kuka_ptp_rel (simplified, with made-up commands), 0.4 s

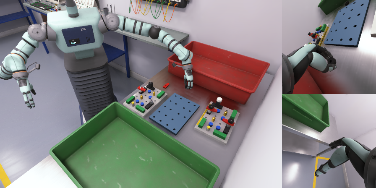R joints 37 55 -7 121 85 -117 77, 509 -290 192, 0 0 -100, 100 0 0, 81, tips 13 -10 103, 18 89 104, 3 90 105. L joints 40 74 -37 54 113 -49 -14, 555 599 47, -1 0 -100, -100 3 1, 20, tips 13 -23 104, 20 -56 105, 5 -56 105. Torso joints 201. Base. Camera 1290 37 783, -71 23 -67, 33 94 -3

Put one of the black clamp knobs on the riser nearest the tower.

R: PTP_REL {A1 0.19, A2 -0.01, A3 -0.07, A4 -0.12, A5 0.07, A6 -0.09, A7 0.04}
L: PTP_REL {A1 0.70, A2 15.61, A3 -9.39, A4 33.94, A5 -27.55, A6 3.85, A7 54.80}
L: GRIP(5.1)
